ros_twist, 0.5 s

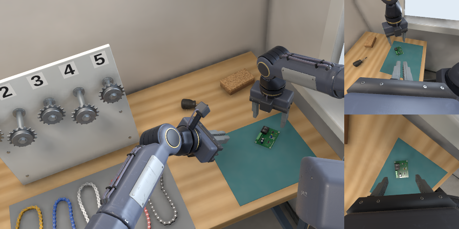R 416 -387 97, 0 0 -100, -96 -30 0, 76. L 399 -178 218, -3 -77 -64, -99 13 -11, 6. Camera -32 221 1007, 56 -34 -75, -64 -76 -13

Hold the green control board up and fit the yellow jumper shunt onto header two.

finished: true
